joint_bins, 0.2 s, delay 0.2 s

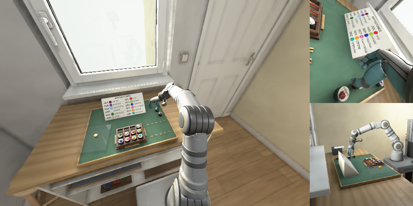R joints 21 25 9 85 36 54 -76, 559 -20 69, 1 2 -100, 70 71 2, 38, tips 13 14 104, 18 65 106, 3 64 105. Torso joints 385. Base. Camera 22 134 569, 75 -22 -63, -28 -96 0

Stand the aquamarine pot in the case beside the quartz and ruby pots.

128 129 128 127 128 128 128 119 128 128 128 128 128 128 128 128 128 128 128 128 128
